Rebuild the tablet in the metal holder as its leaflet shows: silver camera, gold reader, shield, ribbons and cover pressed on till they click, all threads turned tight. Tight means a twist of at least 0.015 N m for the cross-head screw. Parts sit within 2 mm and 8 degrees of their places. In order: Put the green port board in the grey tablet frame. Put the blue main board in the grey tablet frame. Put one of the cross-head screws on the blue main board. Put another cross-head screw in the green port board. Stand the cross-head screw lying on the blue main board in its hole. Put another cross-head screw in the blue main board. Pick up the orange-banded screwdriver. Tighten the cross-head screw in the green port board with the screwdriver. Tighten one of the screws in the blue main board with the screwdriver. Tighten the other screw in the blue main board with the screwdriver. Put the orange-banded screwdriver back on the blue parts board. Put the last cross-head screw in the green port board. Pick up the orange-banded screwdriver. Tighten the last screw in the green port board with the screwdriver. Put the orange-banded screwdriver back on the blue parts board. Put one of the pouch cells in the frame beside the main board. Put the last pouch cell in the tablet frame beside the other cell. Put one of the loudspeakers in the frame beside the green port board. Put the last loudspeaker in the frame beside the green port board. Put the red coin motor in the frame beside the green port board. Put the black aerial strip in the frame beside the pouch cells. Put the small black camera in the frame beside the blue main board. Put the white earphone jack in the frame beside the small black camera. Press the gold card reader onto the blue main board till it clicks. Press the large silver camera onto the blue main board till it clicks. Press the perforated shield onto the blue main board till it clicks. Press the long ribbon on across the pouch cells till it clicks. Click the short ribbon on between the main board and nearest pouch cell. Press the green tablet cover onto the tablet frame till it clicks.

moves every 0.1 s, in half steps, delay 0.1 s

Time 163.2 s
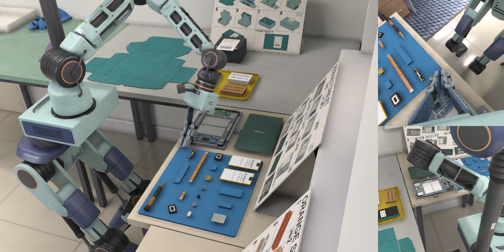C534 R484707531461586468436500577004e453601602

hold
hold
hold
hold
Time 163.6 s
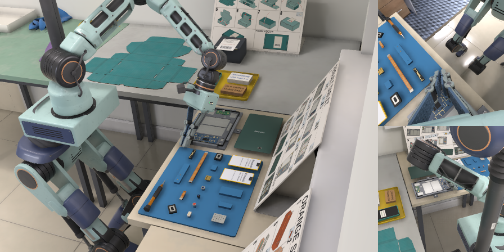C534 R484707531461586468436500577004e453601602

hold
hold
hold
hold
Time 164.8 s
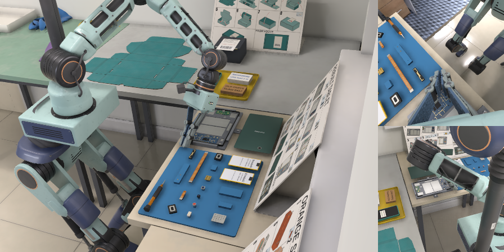C534 R484707531461586468436500577004e453601602

hold
hold
hold
hold
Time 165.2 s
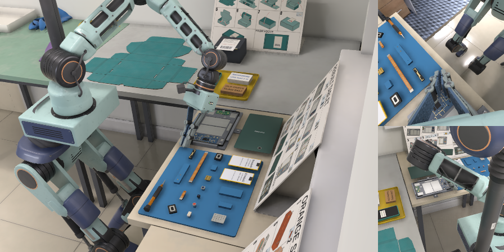C534 R484707531461586468436500577004e453601602

hold
hold
hold
hold
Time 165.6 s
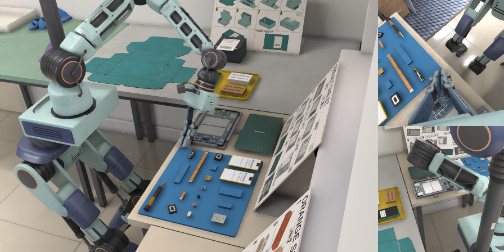C534 R484707531461586468436500577004e453601602

R500500500e497504507
hold
R500496500
R500494500
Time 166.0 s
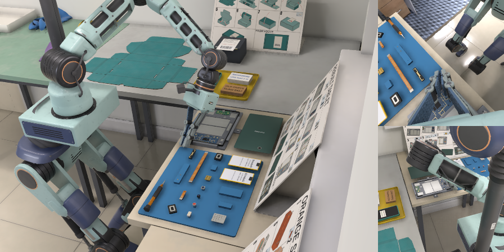C534 R484707531462586468436500577004e453602602

R500492500
hold
hold
hold
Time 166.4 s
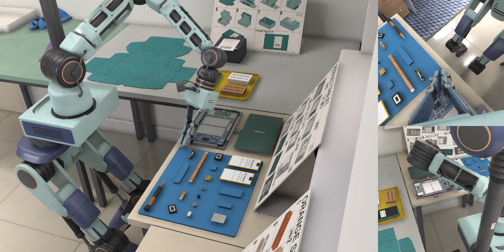C534 R484706531462587468436500577004e453601602

hold
hold
hold
hold
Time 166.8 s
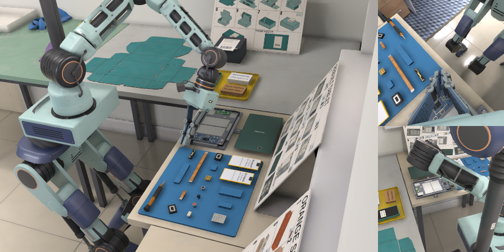C534 R484706531462586468436500577004e453601602

hold
hold
hold
hold
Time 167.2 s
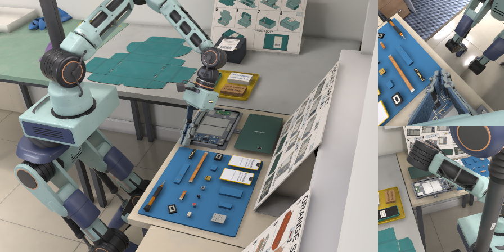C534 R484706531462586468436500577004e453601602

hold
R502502501501508498500
R502502501501516498500
R502502501
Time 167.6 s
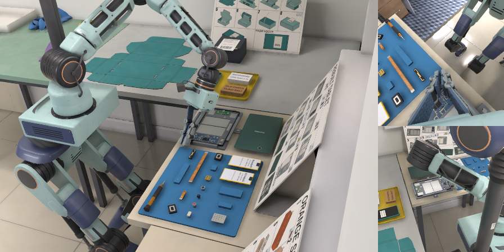C534 R484706531460587470441501581004e454602601

R499502502500504500500
hold
R500500500
hold
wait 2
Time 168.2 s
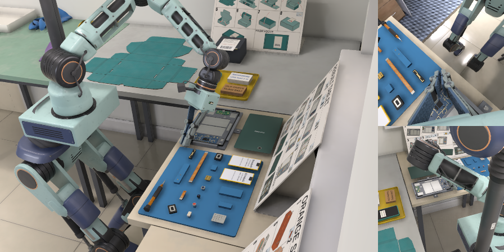C534 R484706531460587471442501582004e454602601

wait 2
R500502500502500496500
R500502500505500494500
R500502500
R501504498500500500500
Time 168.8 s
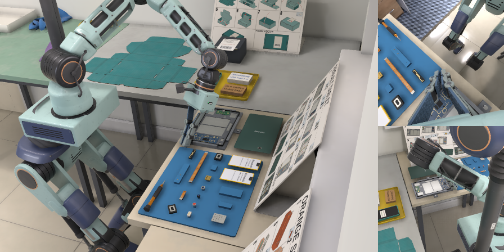C534 R484707531462589473442500582004e454600600

R500504500496500503500
R500502500496500503500
R500502500498500504500
R500504500
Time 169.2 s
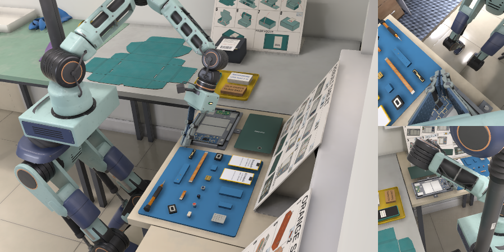C534 R484707531461587471442501582000e454602601

R498506499499500502500
R498508499
hold
hold
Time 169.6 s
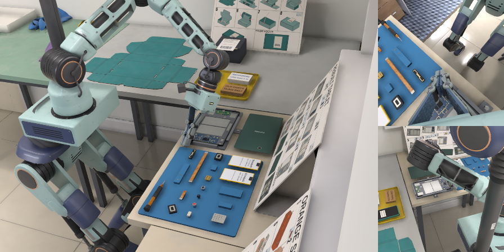C534 R484707531460587471442501582000e455602601

R498506499
R498504499
hold
R498500499
R498498499
R500494500
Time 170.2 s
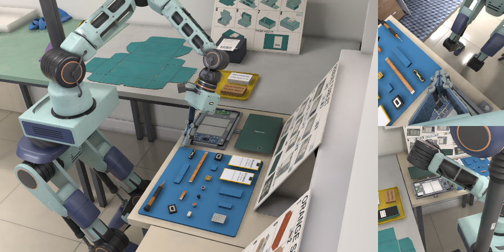C534 R484707531460587471442501582000e454602601

hold
R500498500
hold
hold
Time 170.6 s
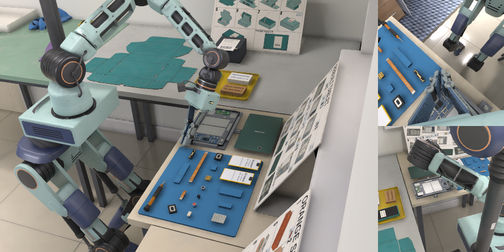C534 R484706531460587471442501582004e454601601

R500500500500500500506
hold
hold
hold
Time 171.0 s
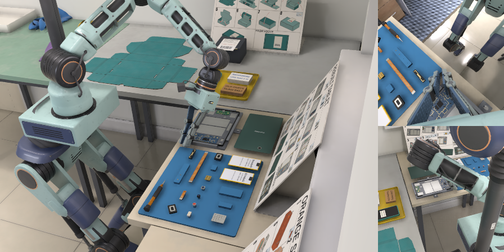C534 R484706531460587471442501582009e454601601

R500500500500500500491
hold
hold
hold
hold
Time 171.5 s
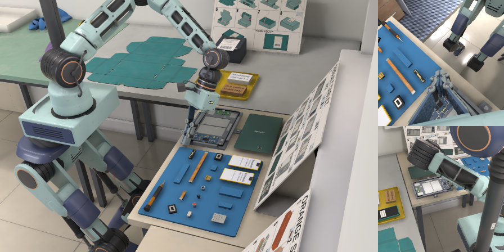C534 R484706531460587471442501582000e454601601

hold
R500500500500500500510
hold
hold
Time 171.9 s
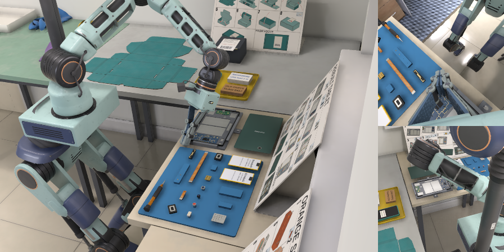C534 R484706531460587471442501582007e454601601

hold
R500500500500500500490
hold
hold
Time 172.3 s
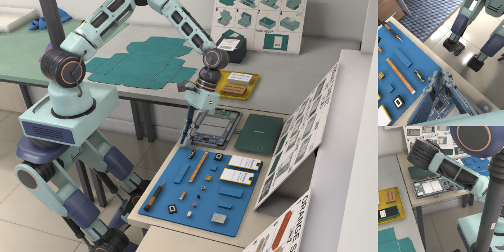C534 R484706531460587471442501582001e454601601

hold
hold
hold
R500500500500500500510
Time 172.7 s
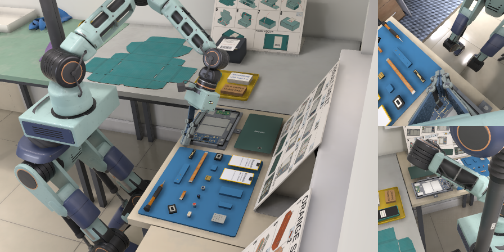C534 R484706531460587471442501582000e454601601

hold
hold
hold
R500500500500500500490
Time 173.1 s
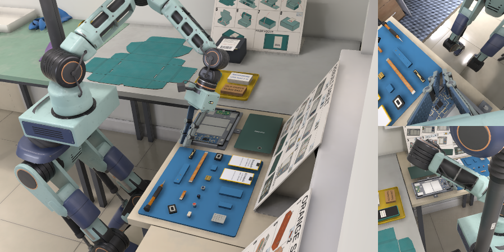C534 R484706531460587471442501582010e454601601

hold
hold
hold
hold
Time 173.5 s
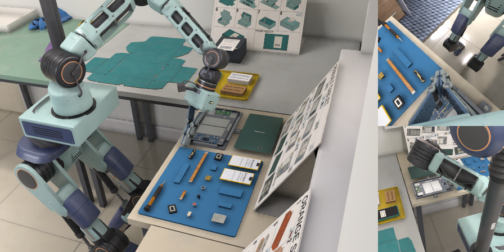C534 R484706531460587471442501582000e454601601

hold
R500500500500500500510
hold
hold
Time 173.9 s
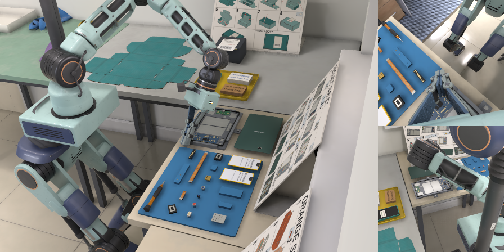C534 R484706531460587471442501582005e454601601

hold
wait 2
R500500500500500500490
hold
hold
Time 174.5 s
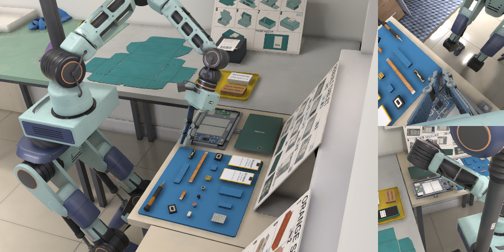C534 R484706531460587471442501582005e454601601

hold
hold
hold
R500500500500500500510
